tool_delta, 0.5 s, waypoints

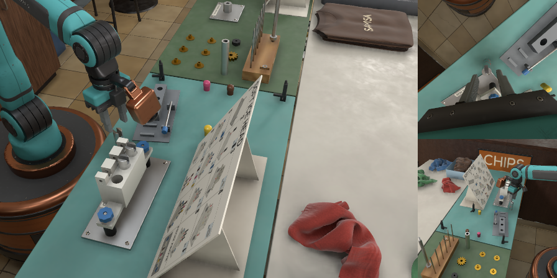R -236 669 738, 3 100 -3, 63 0 78, 40. Camera 1572, 0 70 71, 100 0 0

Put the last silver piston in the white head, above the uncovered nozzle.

R504499508500472505500
